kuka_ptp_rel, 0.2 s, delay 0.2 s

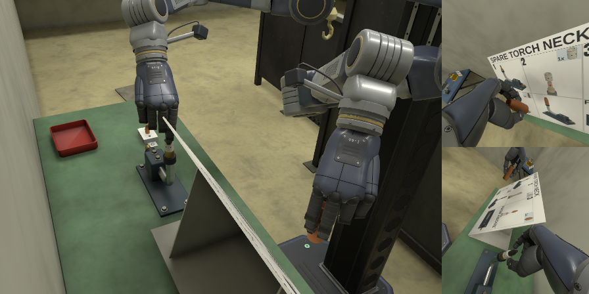R joints 37 91 -87 83 112 -63 -38, 511 -68 186, 0 -1 -100, 19 98 -1, 13, tips 16 27 124, 15 68 125, 7 43 68, -10 40 63, -21 39 56. L joints -55 64 63 128 -69 -92 -20, 402 268 206, 0 0 -100, -77 -64 0, 17, tips 17 -30 124, 24 -62 126, 6 -61 126, -10 -43 56, -22 -42 51. Torso joints 573. Base. Camera 720 545 607, -39 -72 -58, -89 45 4

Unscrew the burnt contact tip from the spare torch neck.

R: PTP_REL {A1 -0.45, A2 4.21, A3 -3.00, A4 5.85, A5 -13.93, A6 2.94, A7 28.71}
R: GRIP(12.2)
R: SET_middle({middle_x -0.1, middle_y -0.2, middle_z 1.0})
R: SET_ring({ring_x 0.0, ring_y -0.1, ring_z 1.2})
L: PTP_REL {A1 -0.04, A2 -0.07, A3 0.06, A4 -0.04, A5 0.05, A6 0.04, A7 0.08}
L: GRIP(1.7)
